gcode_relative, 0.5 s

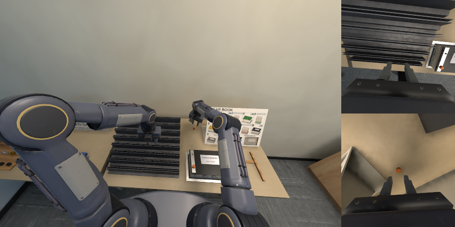R 692 -171 854, 10 -6 -99, 51 86 -1, 32. L 393 128 1026, 0 0 -100, 0 -100 0, 36. Base. Camera 56 4 1594, 71 4 -70, 5 -100 0

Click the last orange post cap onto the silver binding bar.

T1 G91 G1 X0.1 Y0.1 Z-12.0 A0.2 B0.1 C0.5 S31.9
